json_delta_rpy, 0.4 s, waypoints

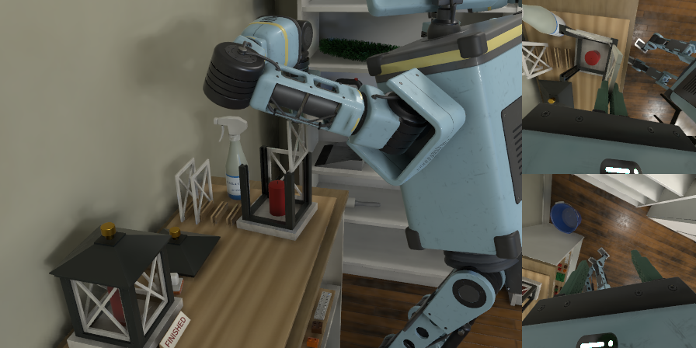R 301 -503 339, 0 0 -100, -50 -87 0, 77. L 350 176 330, 3 -8 -100, -96 -29 -1, 5. Base. Camera -410 1116 783, 62 -65 -45, -74 -67 -5

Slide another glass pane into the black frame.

{"right": {"position": {"x": -0.3, "y": 0.1, "z": 0.0}}, "left": {"position": {"x": 3.1, "y": -10.3, "z": -16.4}, "rotation": {"roll": 4.8, "pitch": 1.4, "yaw": 0.0}, "grip": 0.00}}
